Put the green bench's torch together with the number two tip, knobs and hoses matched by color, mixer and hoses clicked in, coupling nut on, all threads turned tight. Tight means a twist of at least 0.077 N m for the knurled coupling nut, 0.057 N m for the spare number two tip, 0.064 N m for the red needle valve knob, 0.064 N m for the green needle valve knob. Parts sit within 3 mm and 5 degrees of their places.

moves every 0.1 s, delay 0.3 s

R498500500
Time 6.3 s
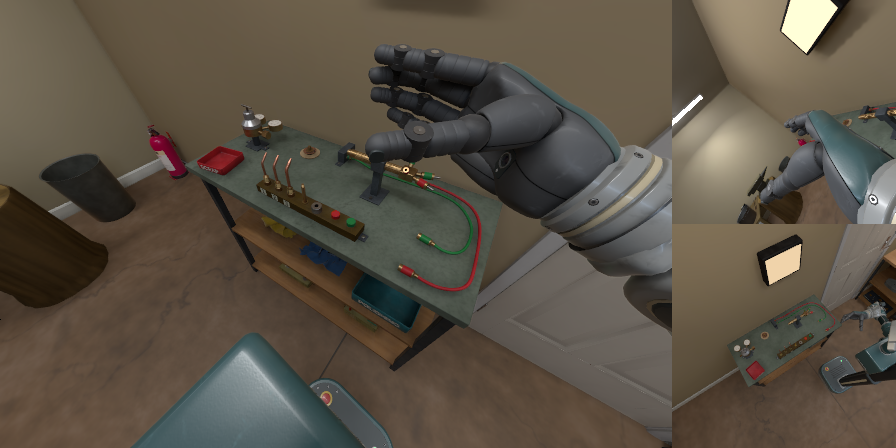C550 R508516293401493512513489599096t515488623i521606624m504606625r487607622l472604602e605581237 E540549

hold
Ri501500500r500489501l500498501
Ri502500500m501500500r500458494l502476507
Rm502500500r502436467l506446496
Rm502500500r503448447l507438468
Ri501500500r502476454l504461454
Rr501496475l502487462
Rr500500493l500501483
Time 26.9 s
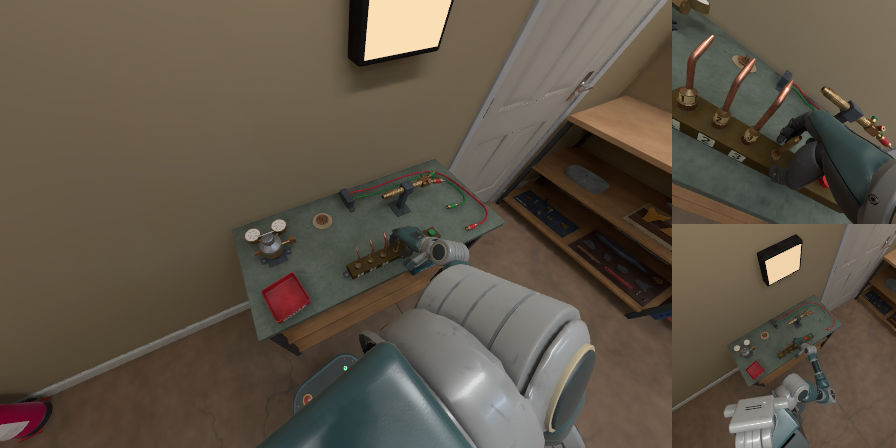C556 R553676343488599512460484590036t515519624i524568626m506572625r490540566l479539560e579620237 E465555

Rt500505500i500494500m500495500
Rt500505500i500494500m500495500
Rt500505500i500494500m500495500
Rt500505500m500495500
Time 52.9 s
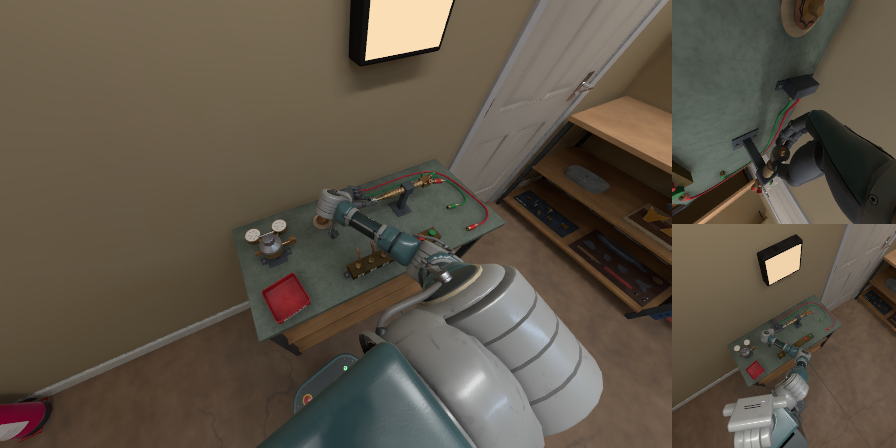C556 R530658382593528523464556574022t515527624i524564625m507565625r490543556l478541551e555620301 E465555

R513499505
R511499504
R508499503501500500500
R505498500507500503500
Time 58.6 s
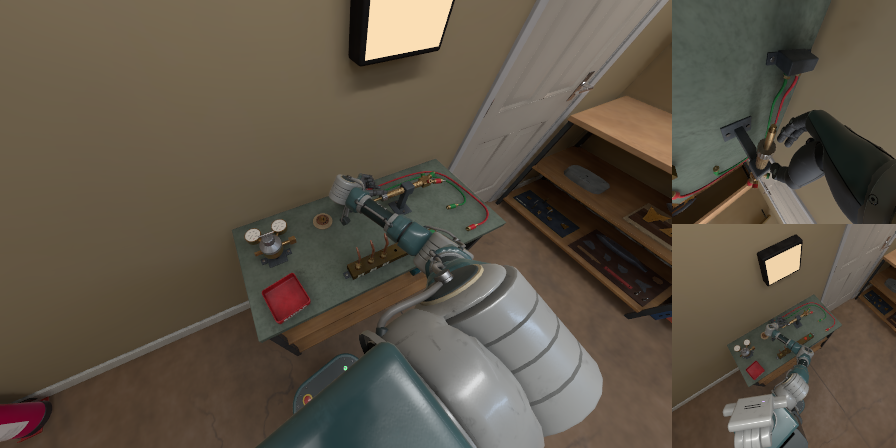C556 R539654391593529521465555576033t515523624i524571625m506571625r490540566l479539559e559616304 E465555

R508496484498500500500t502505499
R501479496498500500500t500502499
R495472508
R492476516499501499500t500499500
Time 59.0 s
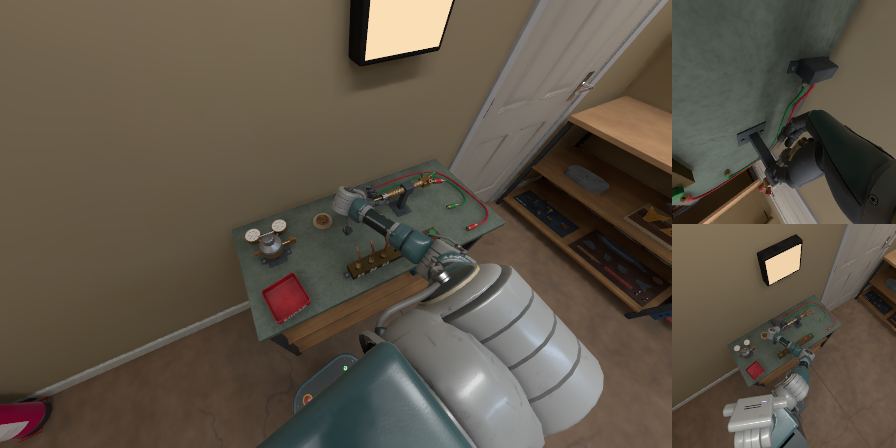C556 R542661385593529521466557575035t515521625i524572625m506571625r490540566l479539559e561618300 E465555

R492488515i499494499
R494505510498500499500
R499517503i500499500
R504524491499500500500
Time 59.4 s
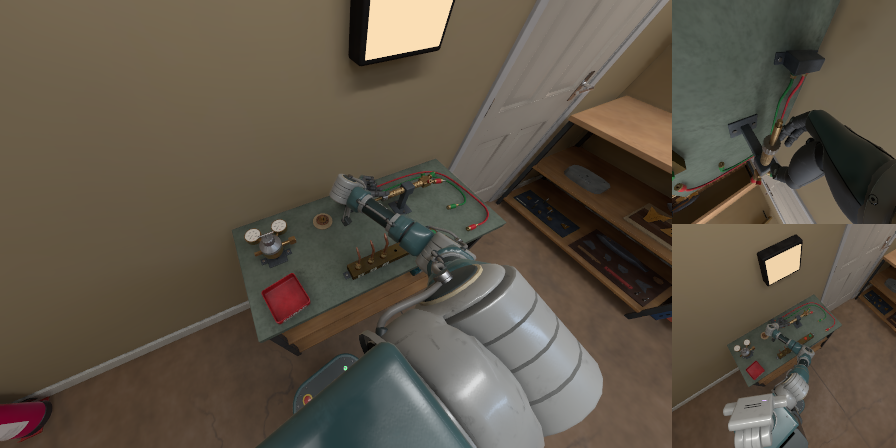C556 R540652389594529519467559573035t515523624i524573625m506572625r490540566l479539559e560615303 E465555

R508523482499500500500
R509511479498500499500
R507494484t502505500
R500479497499500500500t500502500
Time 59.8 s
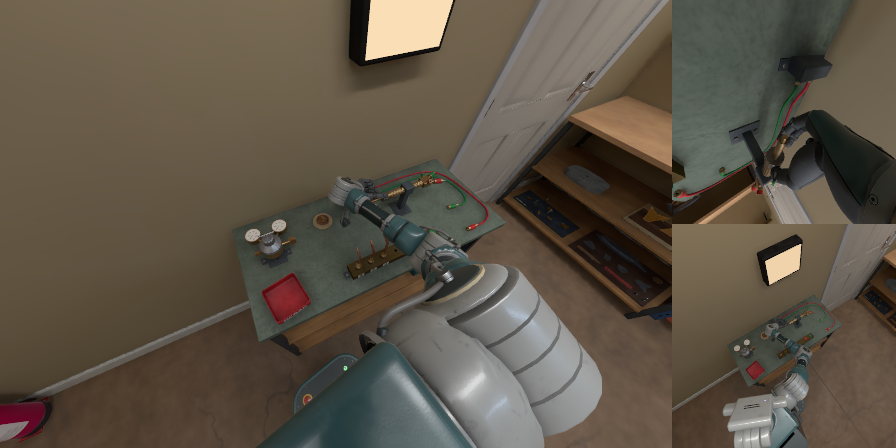C556 R540659389594529519467561572039t513517624i524571625m506571625r490540566l479539559e557616304 E465555

R494473510498500500500
R492476518499501499500
R492488517499501499500m500496499
R494506508i499496500m500499500
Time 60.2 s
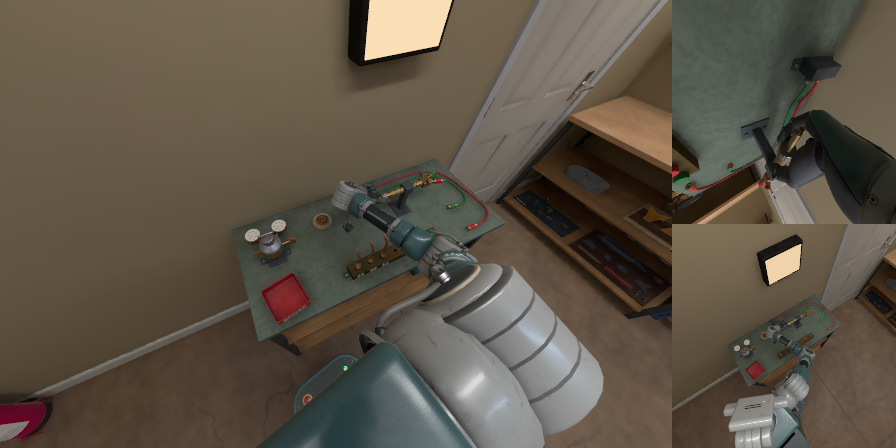C556 R542656385594529518467563570037t515523624i524573625m507577626r490540566l479539559e561617301 E465555

R498518501499500500500i500499500
R504523490498500499500
R509521481
R510511477498500500500t504502500
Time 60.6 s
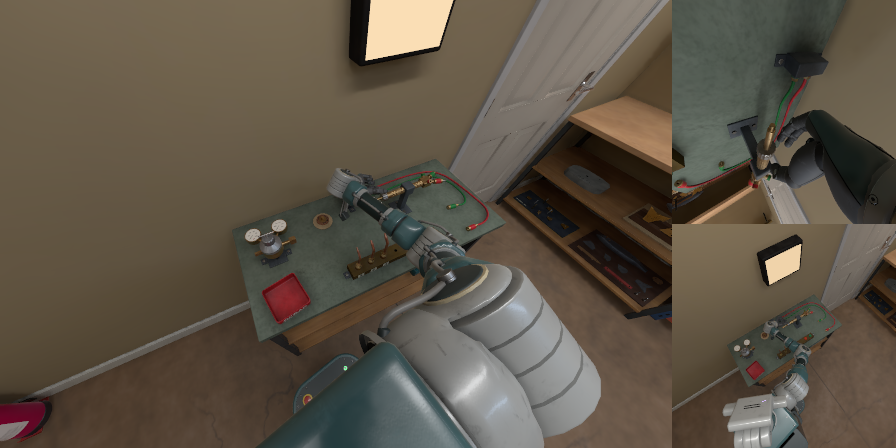C556 R539654391595528517469565569033t515523624i524571625m506571625r490540566l479539559e556615307 E465555

R507497482t506504500
R500489498499500499500t502501500
R494491509
R494493509t499500500
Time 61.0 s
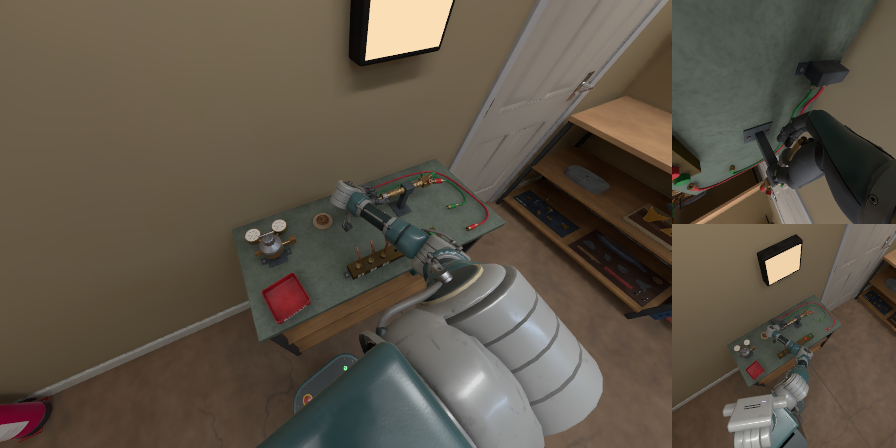C556 R543660385595528516469567567034t514522624i524571625m506571625r490540566l479539559e558617303 E465555

R498497502499500500500
hold
R501499498
hold
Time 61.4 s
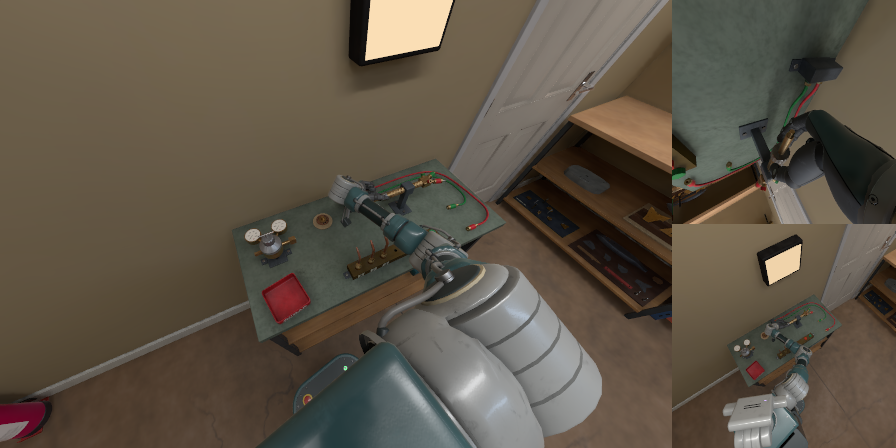C556 R541657387595527516470568566034t515522624i524571625m506571625r490540566l479539559e557616304 E465555

hold
hold
Rt500505500i500495500m500495500
R500498498
R500498498499500500500i500495500m500495500
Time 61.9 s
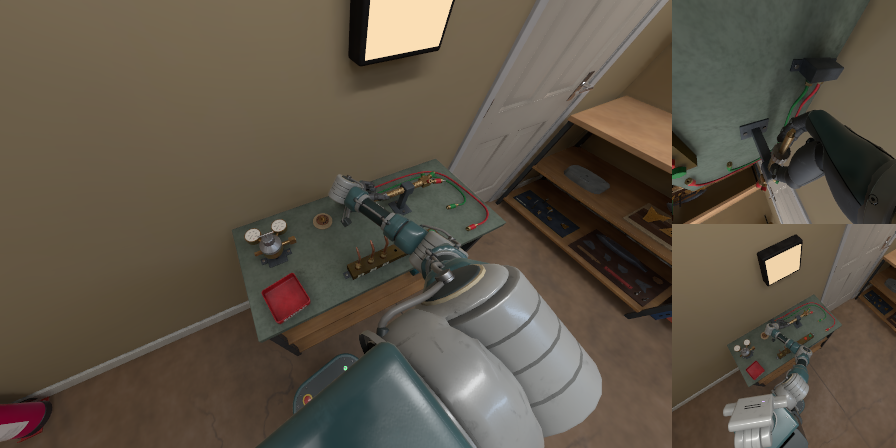C556 R541657387595527515470569566034t515522624i524571625m506571625r490540566l479539559e557616305 E465555

Rt500504500m500500499
Rt500504500i499500500
R500499498502500500500t500502499i499498499m500497499
R500498498508500503500t501509497i499494498m500493498r500501498l500500499
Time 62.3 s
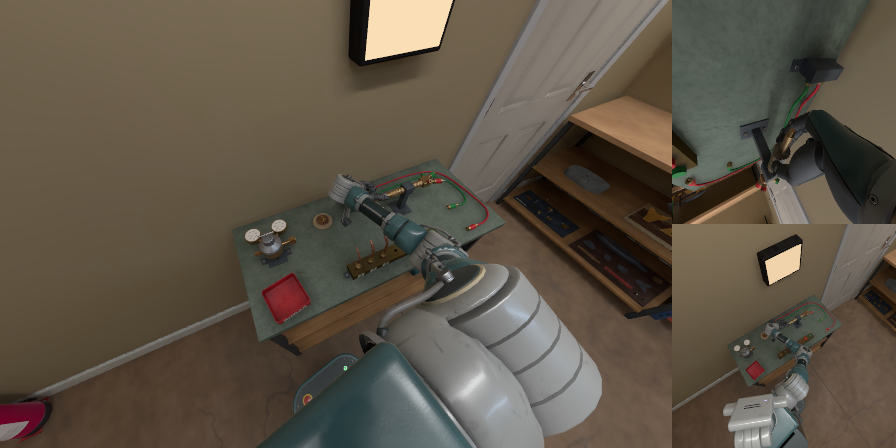C556 R541657387595527515470570565026t515527624i524567626m506568626r490540566l479539559e557616305 E465555

R500498498514500506500t501516495i499489497m500489497r500500497l500500497
R500498497517500508500t502518494i499489497m499489496
R499497497518500508500r500500497
R499497498519500508500t504517495r500500497l501501498e515501488
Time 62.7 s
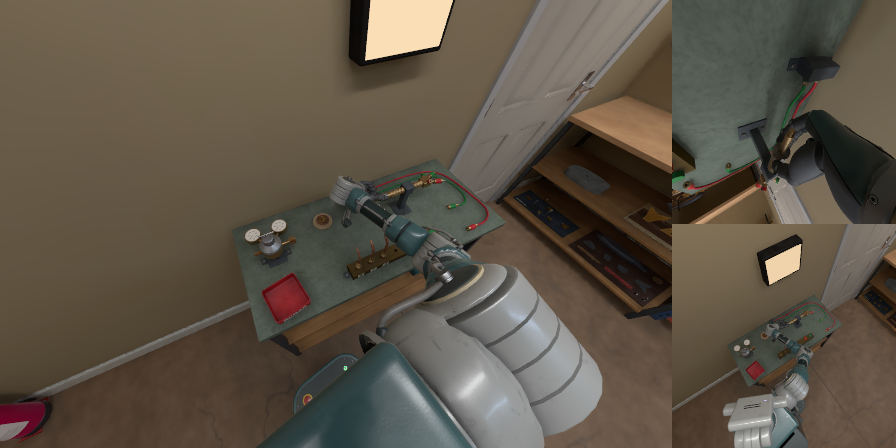C556 R541657387594529517468564570024t515529624i524567625m506568625r490540565l479539559e558616304 E465555

R499497498519500508500l501501498
R499497498518499508500t507516496m500489496r500500497l501501498
R499497498518499508500t509516496i497490497l500500498
R500498497519500509500
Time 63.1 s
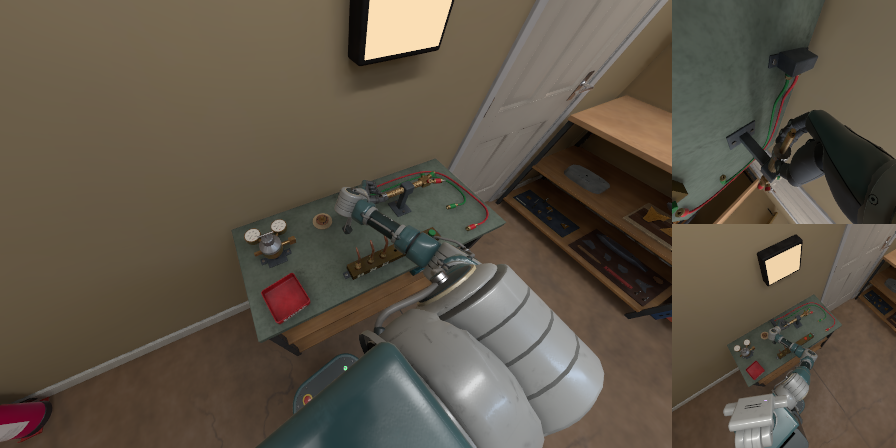C556 R541658386591534524462542582021t511530623i525566625m506567625r490540562l479540556e564617298 E465555

R500499497517500508500t510517495i497489497m500492497r500501497l500500498
R500499498511500505500
Rt513516496m499491497l500501498
hold
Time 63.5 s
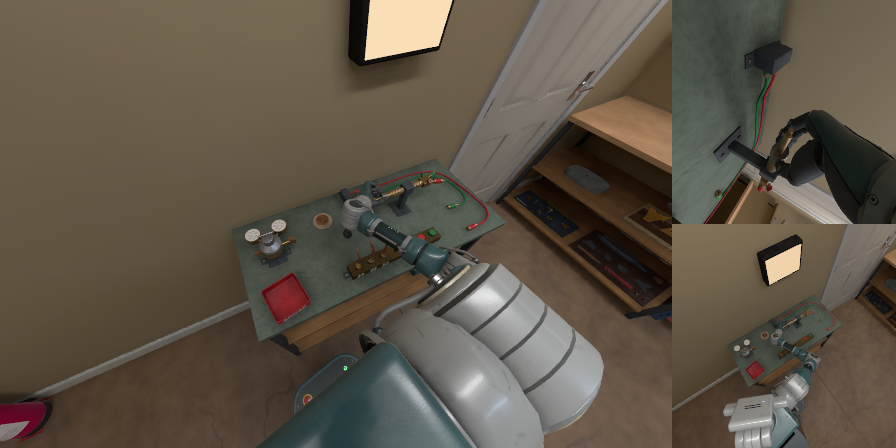C556 R541657387586537534458514590021t510530623i525566625m506566625r490540559l479540554e568619292 E465555

Rt514517495i497487496m499492497r500502499l500501499
Rm500495498
hold
hold
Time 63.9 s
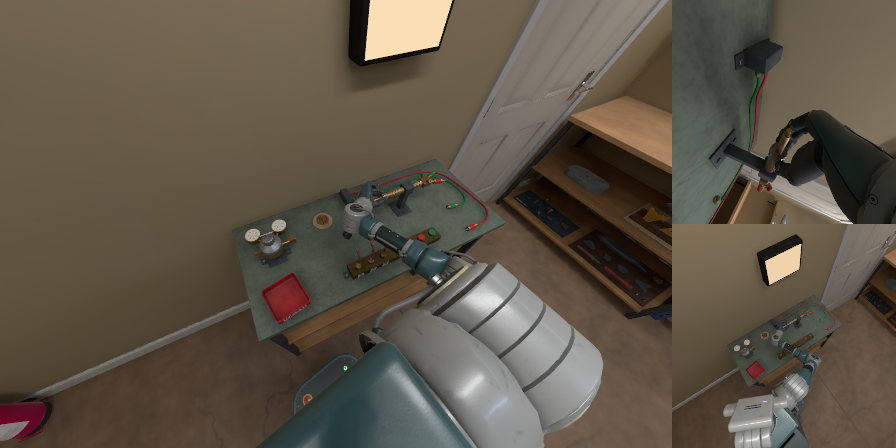C556 R541656387585537538458504591020t511530623i524566626m506563624r490541557l478541551e569619290 E465555

R495498496t507509498i499493498m500498499
R491495494t499500500i500499500m499500500
R488493492t499499500i500501500m500501500
R486491491t499498500i499501500m500502500
R491494493t500497500i500502499m500504500r500499501
Rt502491501i500507500m500509501r500499502l500499501
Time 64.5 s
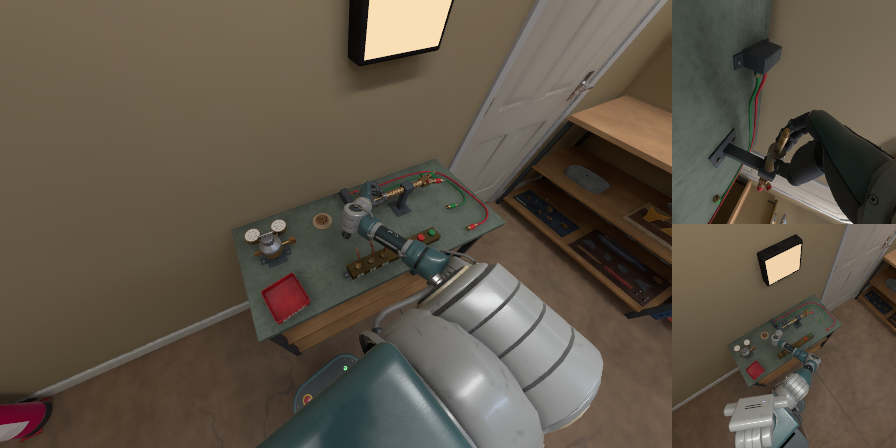C556 R540656386585538537458504591020t512530623i525567626m506563624r490543556l478542551e568620290 E465555

Rt503491501m500509501r500498506l501498505
Rt503493501i499505500m501507501l500499504
Rr500499503l500499503
Rt501499500r500500502l501498503
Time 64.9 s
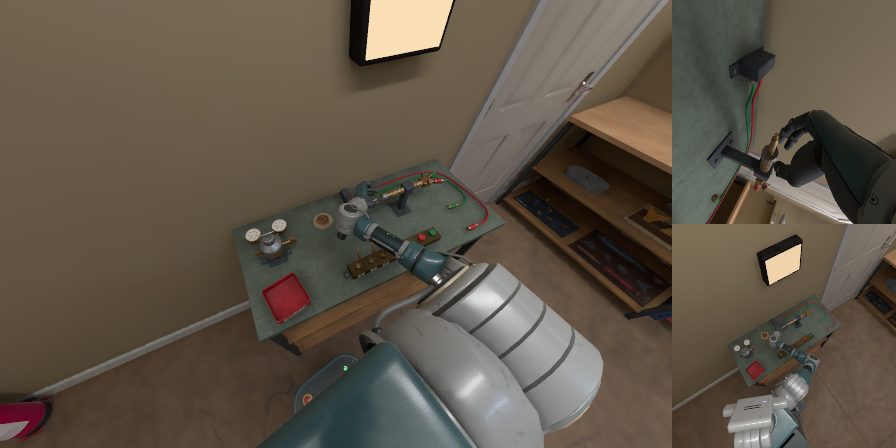C556 R537654385585538538458503591027t511526624i524570625m505567624r490542557l478541551e568621290 E465555

R499498498r500500502l501499503
R499496497501501502500
R498493496502503504500r500500502
R496487494504505507500r500500502l500500502
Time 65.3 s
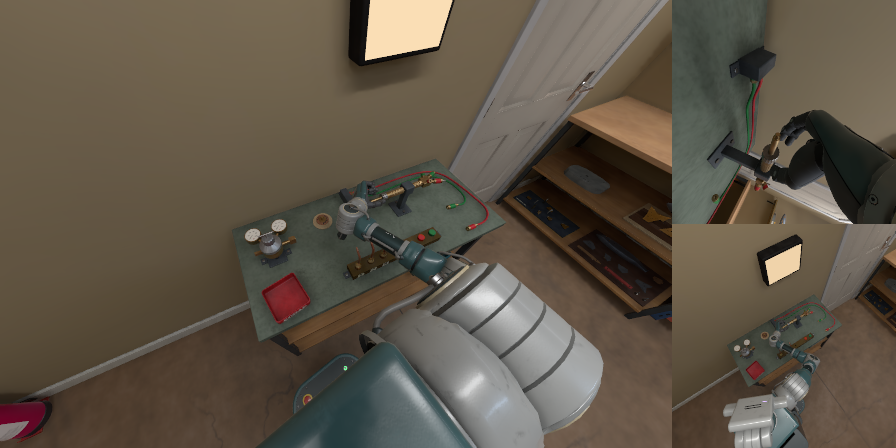C556 R537654384585538538458504591040t514520624i523575625m506574625r490540562l479539557e568620290 E465555

R494482491505507510500t501503500i500497500m500497500r500500502
R492480487506508513500i500499500m500499500
R492481484506509515500t501509499i500496500m500496499r500500499l500501499
R493483481506510515500t500502500m500498500r500500501l500501500e495506492
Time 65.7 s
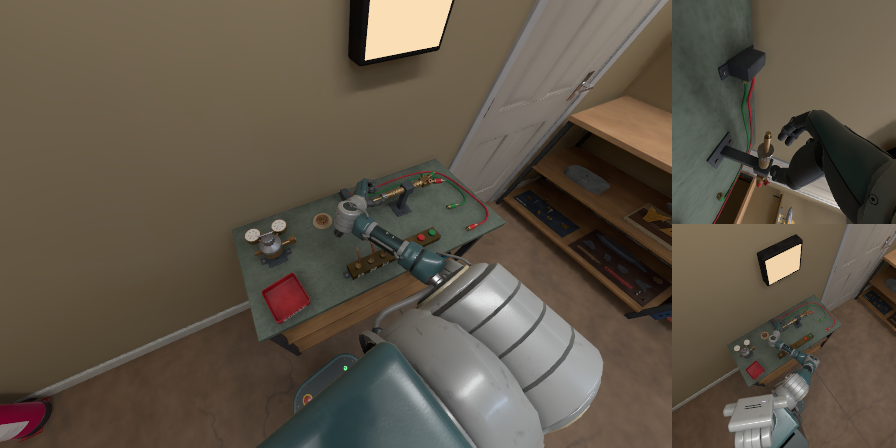C556 R536651383584542535462498592040t514520624i523575625m506574625r490540564l479539558e567621289 E465555

R493486479506510515500t500506499i500496499m500496499r499500500l500500499
R494488477507510514500t500498500i500499500m500499500r500500501l500500501
R494489476507510514500
R494489475507509515500m500501501
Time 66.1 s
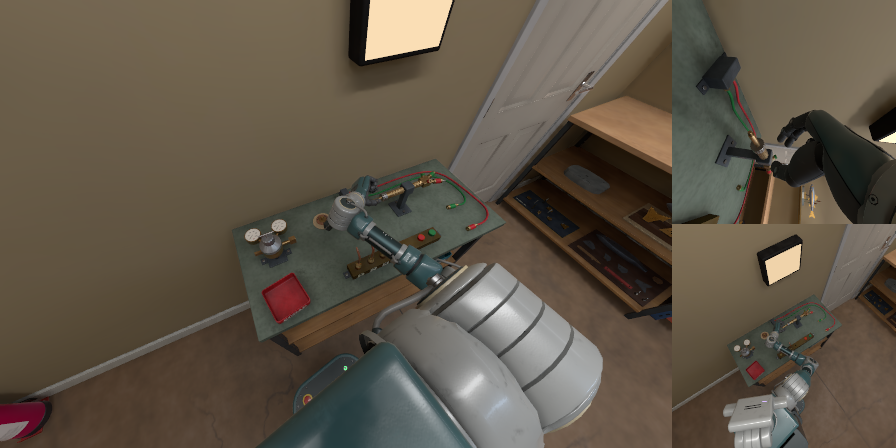C556 R532643376576558528479482596030t515526624i523571625m506571625r490540566l478539559e565624286 E465555

R495490475507509515500
R497492474506510514500
R498494474506510514500
R499497474506510515500
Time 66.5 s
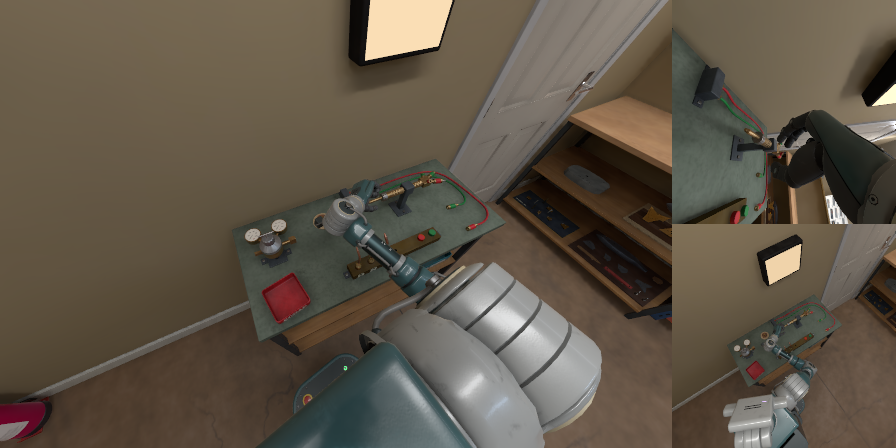C556 R529639366565571525498469595031t515524624i524570625m506570625r490540566l478539560e561628279 E465555

R501500473506510515500
R503501472507510514500e500504473
R503501472507509514500
R503501473506509515500
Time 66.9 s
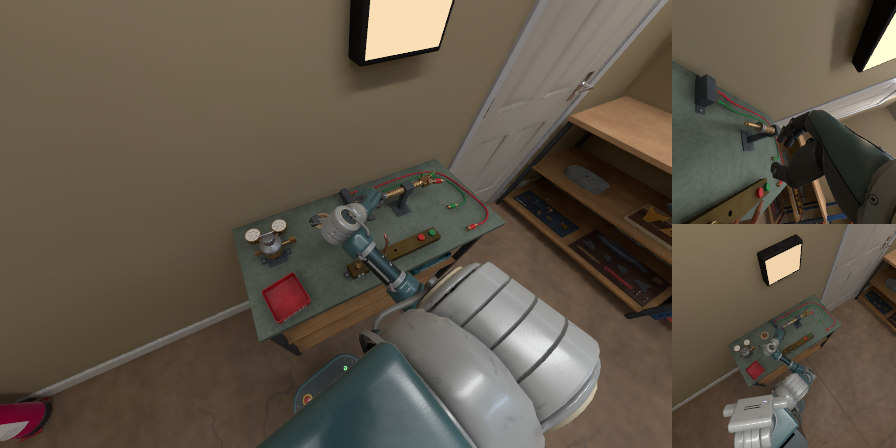C556 R528637355552583523520463591031t515524624i523570625m506570625r490540566l478539560e558632270 E465555

R502501472506510515500
R502501472506510515500
R503501472506509515500e508495472
R503502473507509515500e516492478
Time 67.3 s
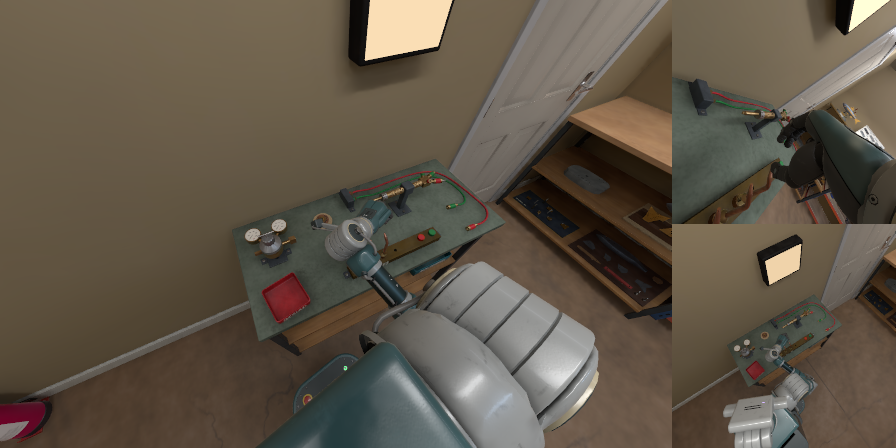C556 R529638344536590525541461583031t515524624i523570625m506570625r490540566l478539560e558633257 E465555

R503504474507510514500e519490480
R503508477506510514500e517490480
R503511481506509515500e513490477
R502516486506509515500e515489481
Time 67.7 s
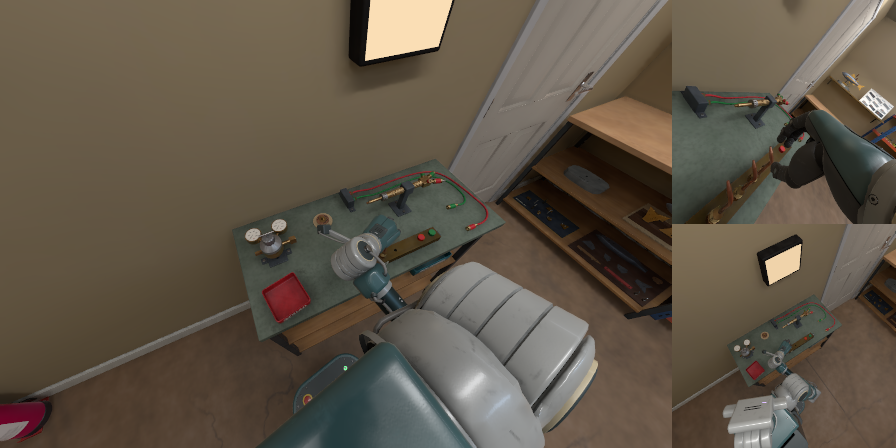C555 R530639333519593531560464571031t515524624i523570625m506570625r490540566l478539560e560632245 E465555

R503520490506510515500e513489483
R503523492506510515500e511489483
R503523493506509516500e513489487
R502522495506509516500e510491488
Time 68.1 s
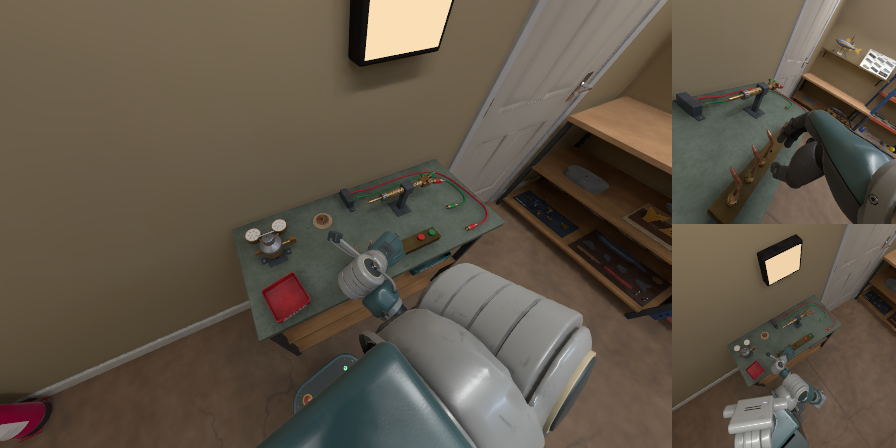C555 R531644327505593537575472560031t515524624i523570625m506570625r490540566l478539560e566627236 E465555

R502523497506510515500e508493492
R500521499506509514500e508495498
R499519501505508512500e504497498
R499514502504506509500
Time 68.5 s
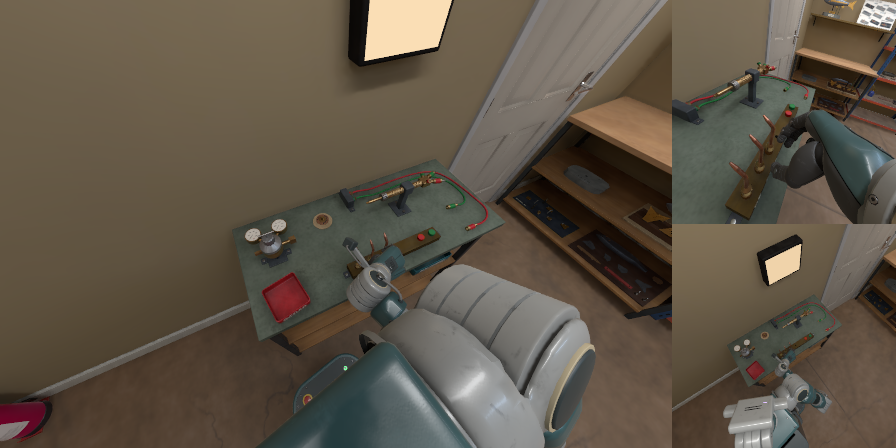C555 R532655324489588547589488545031t515524624i523570625m506570625r490540566l478539560e571623230 E465555

R498508501502503505500
R498503500501501502500
R499501500
hold
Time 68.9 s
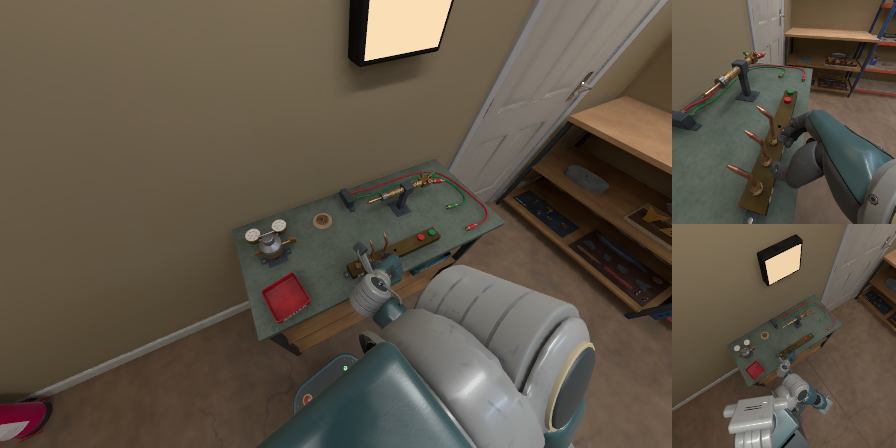C555 R531662325481581555594499534031t515524624i523570625m506570625r490540566l478539560e572622228 E465555

hold
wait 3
R498500501
hold
hold
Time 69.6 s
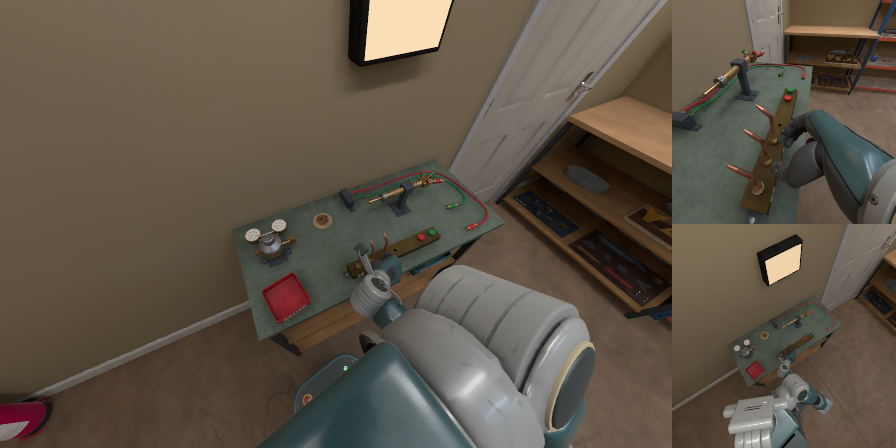C555 R531662325480581555594500534031t515524624i523570625m506570625r490540566l478539560e572622227 E465555

R499500500
hold
R499501501
R497507505500501500500
R496514511
R495517514
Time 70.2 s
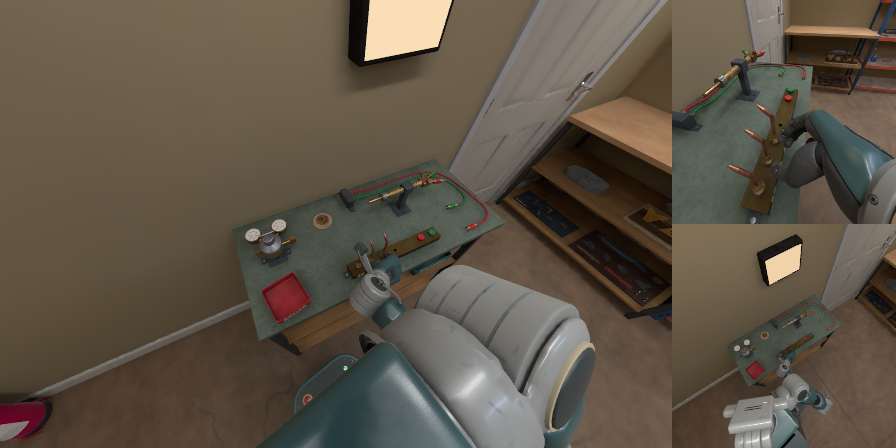C555 R531663325480581555594500534031t515524624i523570625m506570625r490540566l478539560e571622228 E465555

R495517513500500501500t500502501i500497500m500497500e495507514
R495517510t500504501i500495500m500495500e496506511
R497515506t500504500m500494500e495504508
R498511502t500506500i500495500m500494500e497502504
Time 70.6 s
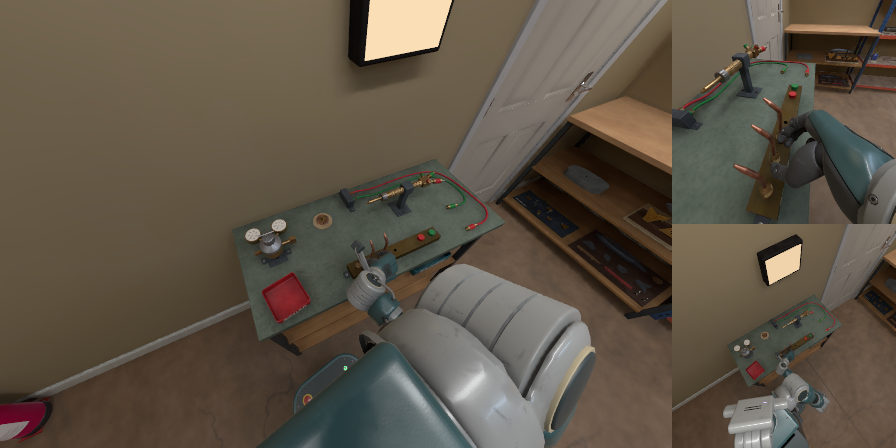C555 R530668330480581555594500533031t515524624i523570625m506570625r490540566l478539560e569625231 E465555

R498507500t500506500i500495500m500494500
Ri500495500m500499500
Rt500505500i500495500
Rt500506500i500495500
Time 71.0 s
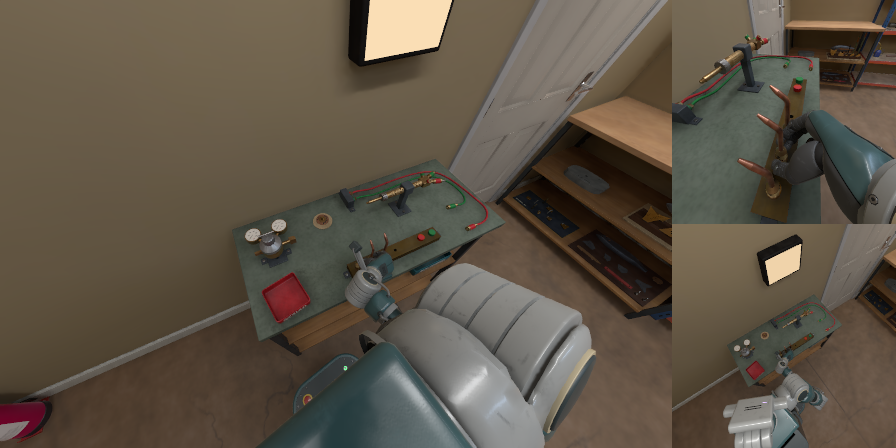C555 R529674333480581555594501533022t515528624i524565625m506564626r490540566l478539560e567626234 E465555

Rt500503499i500499500m500497499
Rt500507497i499496498m500494498r500500499l501500499
Rt501512495i499494497m499491497r500500497l501500497
hold
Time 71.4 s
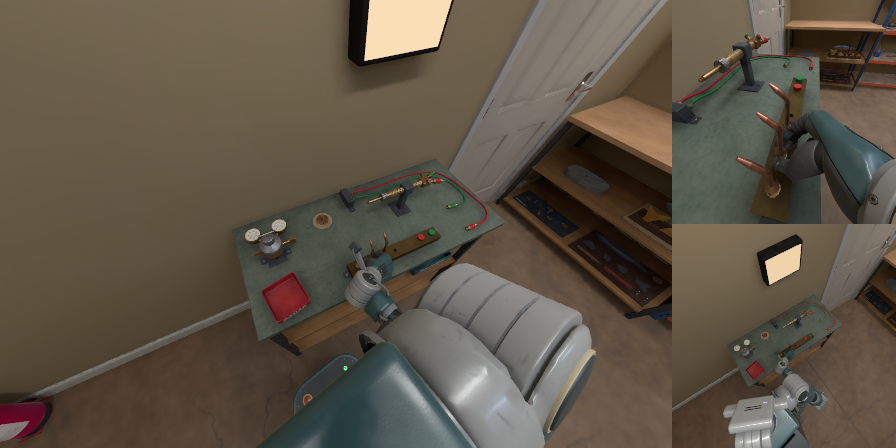C555 R528675333480581555594501533014t515533625i524560626m507564626r490540566l478539560e567627234 E465555

R499500500r500500497
Rr500500497l501500498
Rt501511497l501500498
Rr500500497l500500498
Rr500500497l500500498
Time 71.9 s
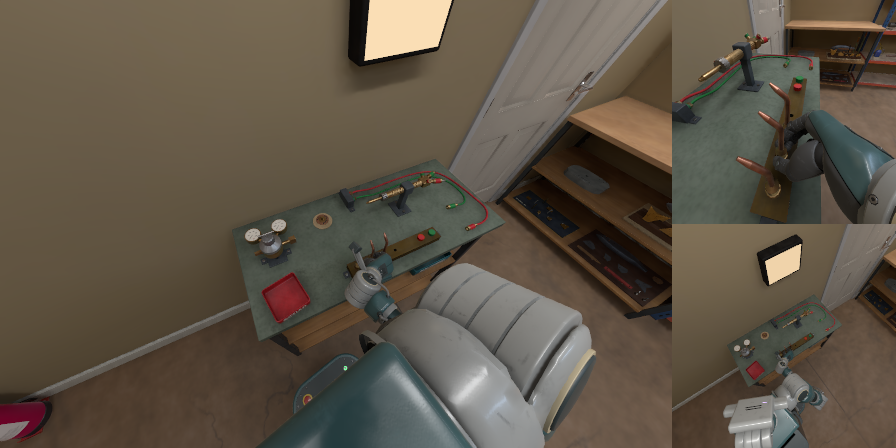C555 R528675333480581555594501533012t515534624i524560625m506563626r490540563l479539557e567627234 E465555

R499499499
R499496499r499501497l500501498
R499491499
R499480499
R499470499t501513496i499494498m500492497r500501499l500501498e504498502
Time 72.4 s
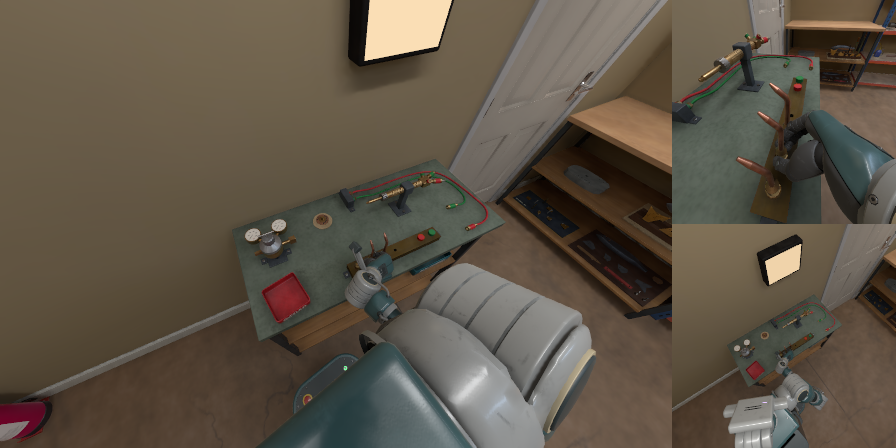C555 R529675333480581555594501533012t515534624i524560625m506563626r491540559l479539554e567627234 E465555

R499461499499500499500t501510497i499495499m500495498e505498504
R499456499499499498500r500501499e505499507
R498459501498497497500t501511497r500501499e504501513
R497466505496494495500t501512496i498494498m500494498
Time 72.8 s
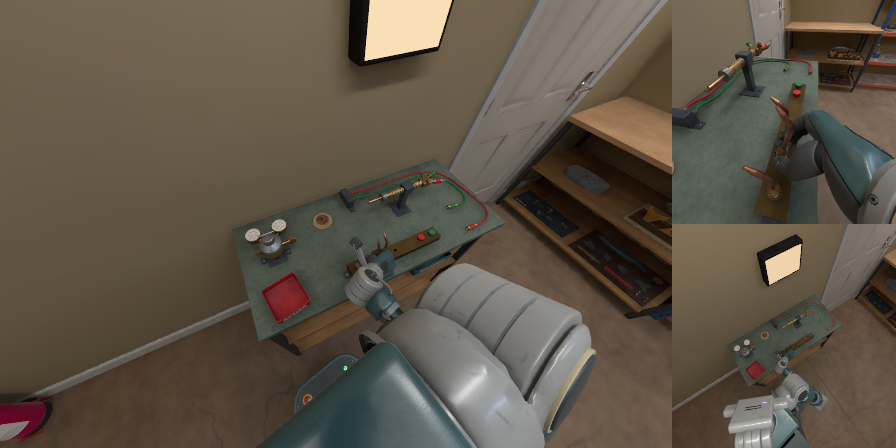C555 R529667332480581555594501533011t515535624i524559625m506561625r490541557l478541552e568626234 E465555

R495475510494491492500t501513496i498493498r500501499
R493483513493489489500m500493497
R492487514492488489500i499492497
R492488513492488489500t500513496
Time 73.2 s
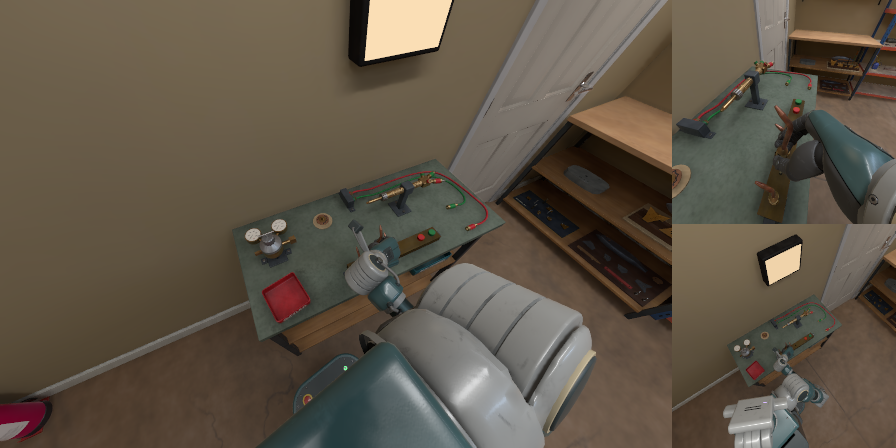C555 R528650333481584551593498538011t516535624i524559625m506561625r490542556l478541551e570626239 E465555

R493489514492488489500
R493491514492488489500e503497537
R493494515491487489500
R494498516491487489500
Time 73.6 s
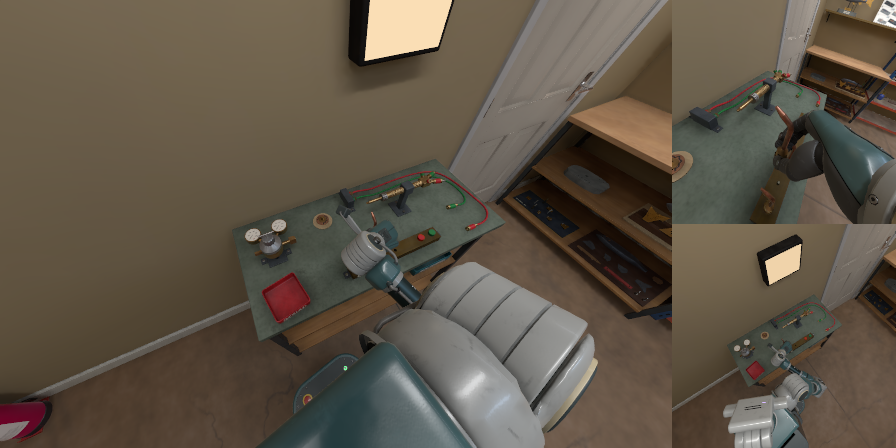C556 R526644338487592538584490554010t515535624i523559625m506561625r490543556l478541551e570628253 E465555

R494500517492488489500
R494502517492488489500
R494503516492488489500
R494504516492488489500
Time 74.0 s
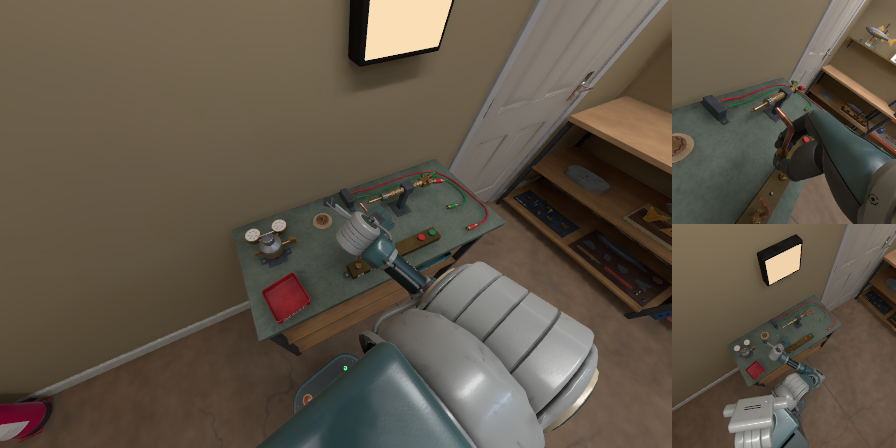C556 R524642344495597525571486568010t515534624i524558625m506561625r490543556l478541551e571626268 E465555

R494504517492488489500
R494504517492487489500
R494503516492487489500
R495503516492488490500
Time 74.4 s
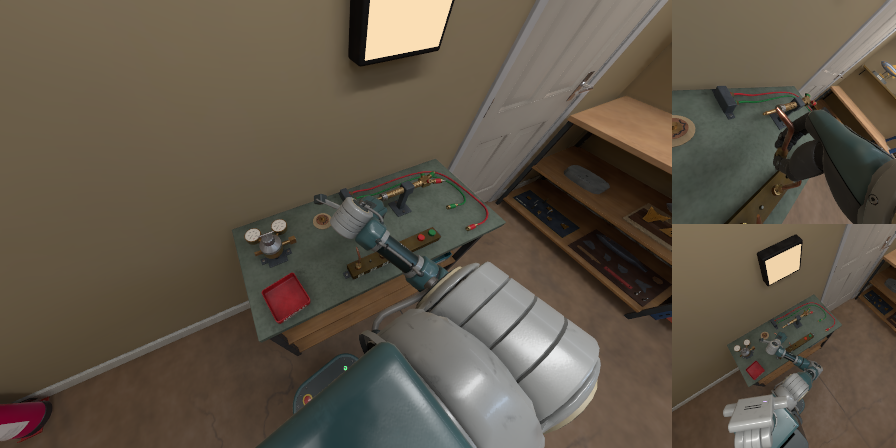C556 R522644352510599512553485583010t515534624i524558625m506561625r490543556l478541551e570624280 E465555

R495504516492488490500
R494504516492488489500t501512496i499495498m500495498
R494504515492488489500t501514496i499494498m500494498
R495504513492488490500
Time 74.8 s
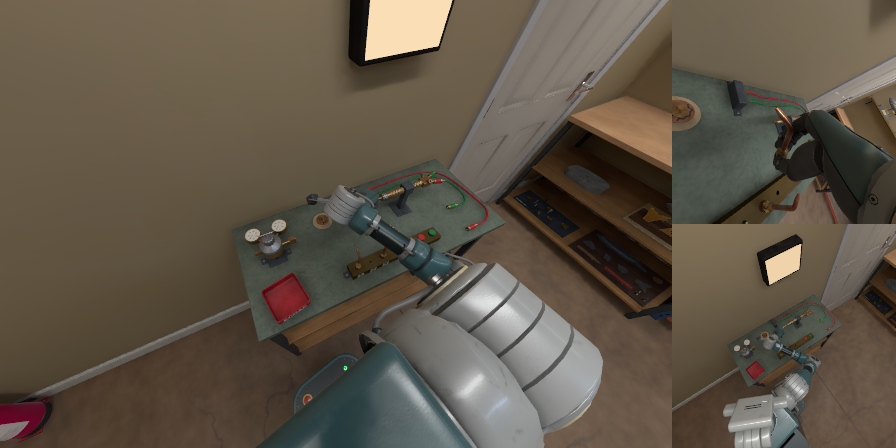C556 R520645358523597504536488592010t515534624i524558625m506561625r490543556l478541551e568621290 E465555

R497505510492487490500t501513496e498489517
R498505508492487489500t501511497i499494498m500494498
R498505507491488489500t501512496
R498505506491488489500t501511497
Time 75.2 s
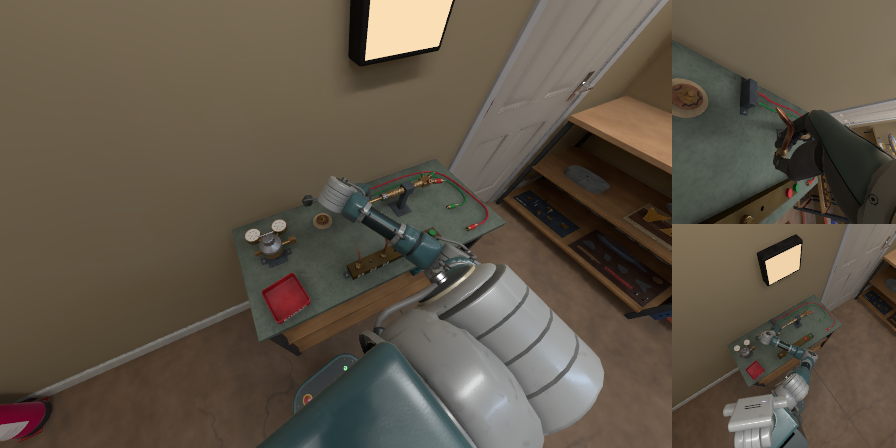C556 R518648366540591496515497599010t515535624i524559625m506562625r490543556l478541551e565617298 E465555

R499506505492488490500t501510497m500495498
R499506504492488490500t501509497i499495498
R499506504492487489500
R499506505492487489500
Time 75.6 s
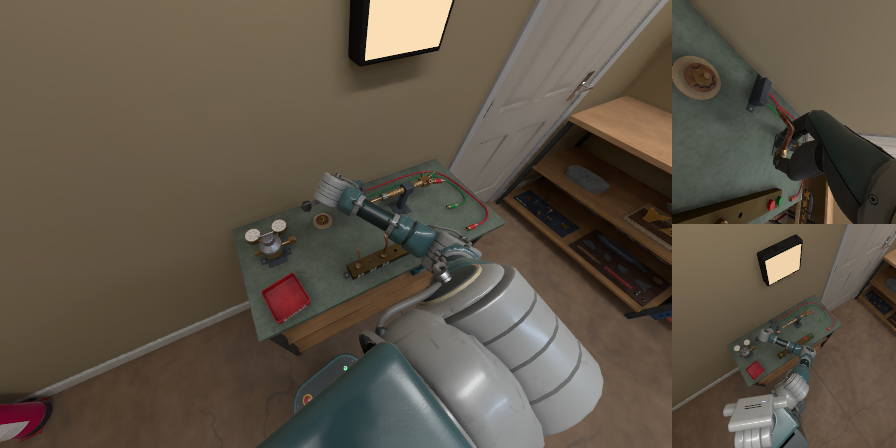C556 R518650369556583494497510599011t515535624i524559625m507562626r490543556l478541551e563614304 E465555

R499506505492488490500
R499506505492488490500
R499506504492488489500
R499506504492488489500
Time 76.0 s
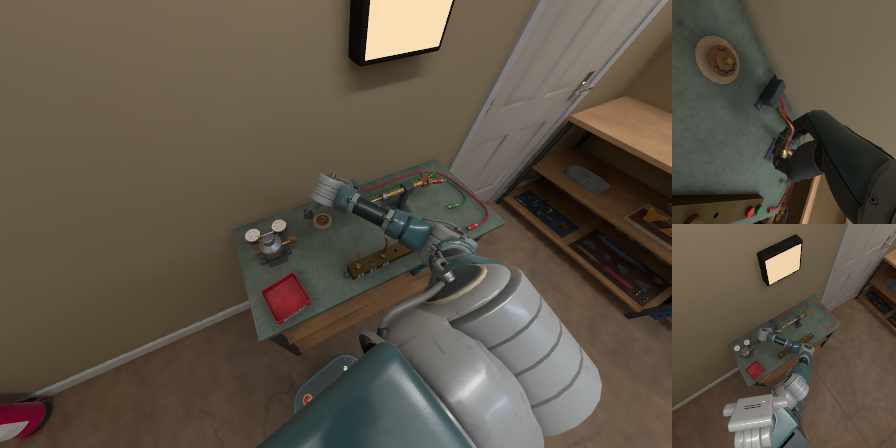C556 R518652372568573496483522596011t516534624i524559625m507562626r490543556l478541551e561612308 E465555

R499506504492488490500
R500505503493490492500
R500503501495493494500
R500501500497495497500
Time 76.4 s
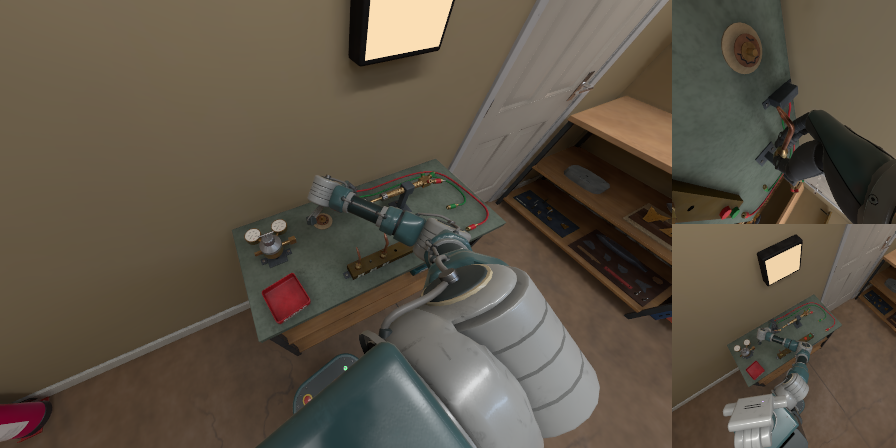C556 R518655375581559501470540587011t516534624i524559625m507562626r490543556l478541551e558610311 E465555

R499500499
hold
hold
R500499499
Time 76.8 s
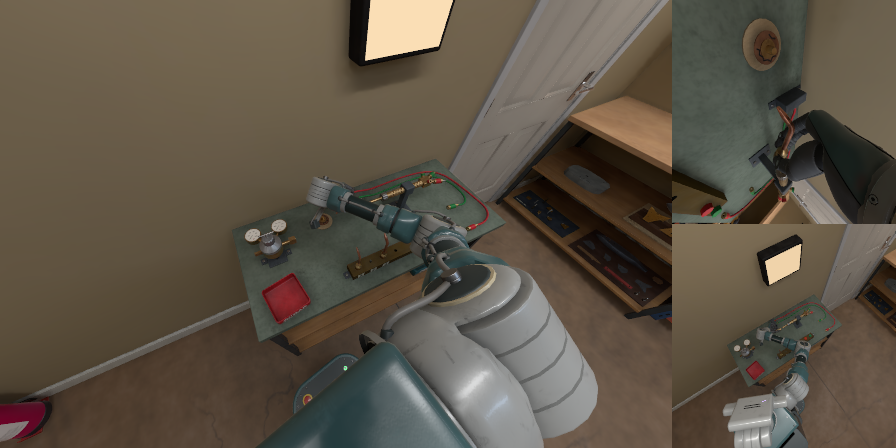C556 R519656376585552506465549580011t516534624i524559625m507562626r490543556l478541551e557609312 E465555

R500499499500500499500
hold
hold
hold
hold
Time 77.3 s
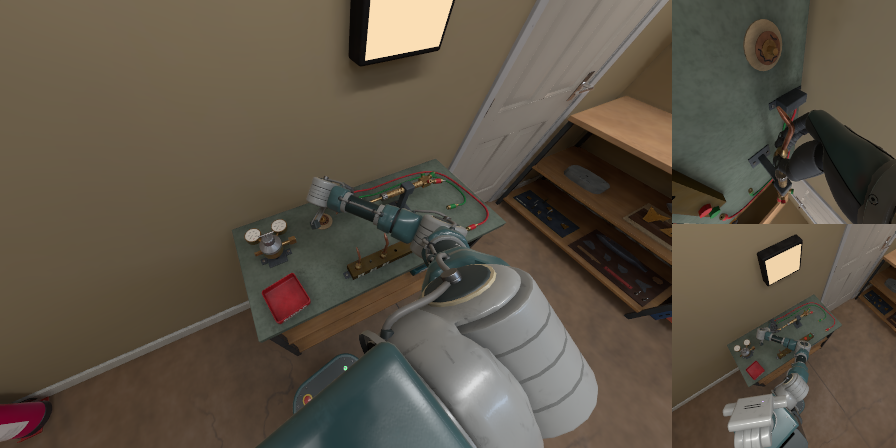C556 R519657377585552507464550579011t516534624i524559625m507562626r490543556l478541551e557609312 E465555

R500499498
R500499497
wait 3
R501499498502496498500
R502500497503493496500
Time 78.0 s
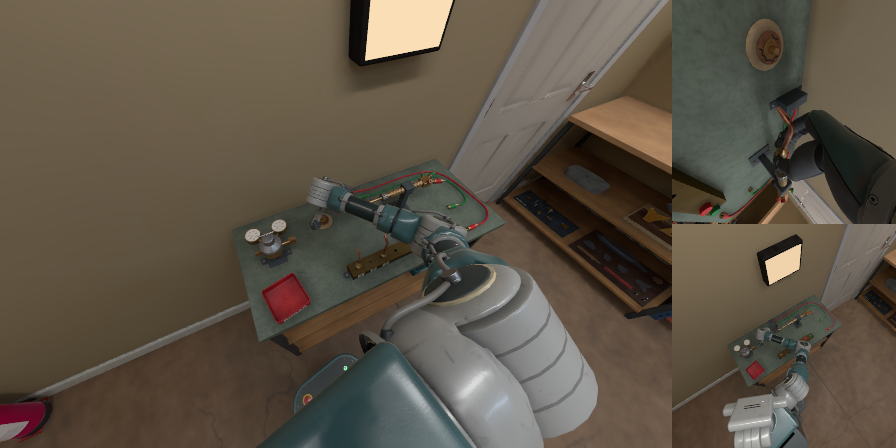C556 R519657376586551507464550579011t516534624i524559625m507562626r490543556l478541551e557609312 E465555

R502501497502491495500
R502500498502491494500
R501501497502491494500
R501501497502491495500
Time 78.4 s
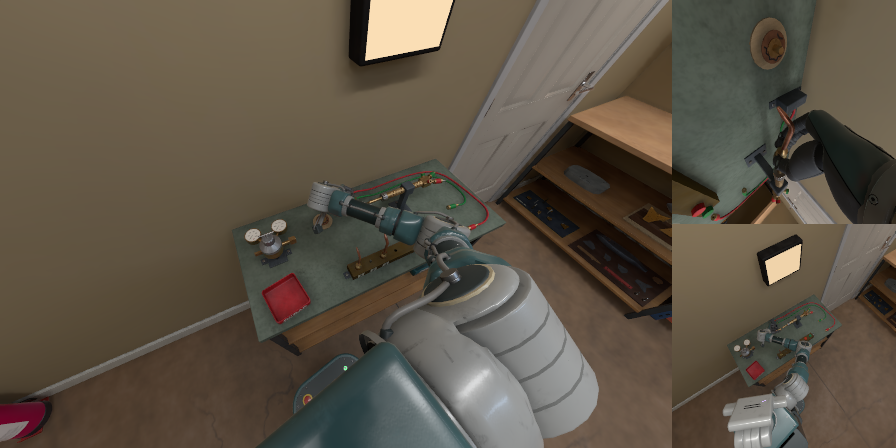C556 R519657376587548514461550577011t516534624i524559625m507562626r490543556l478541551e558609312 E465555

R501500497502495497500
hold
R500499498500500500500
hold
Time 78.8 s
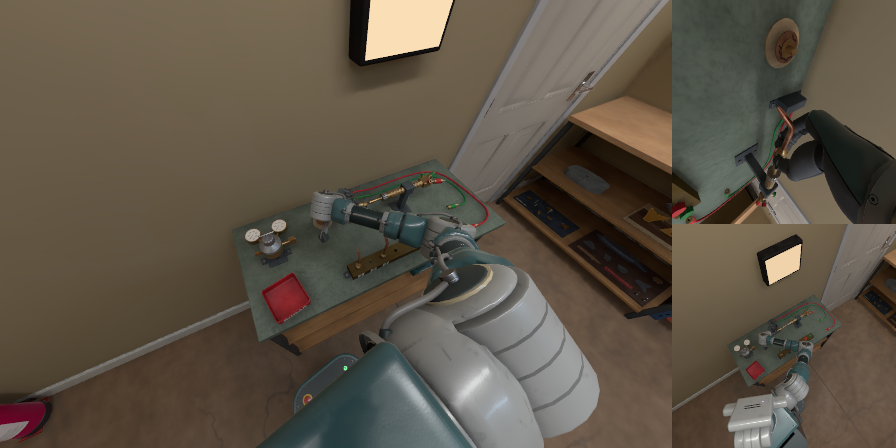C556 R520657376588540527455551573011t516534624i524559625m507562626r490543556l478541551e561608311 E465555

R500499499
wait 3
R500499500500499500500
R501499501500497501500
R503499500
R504499500
R505499501
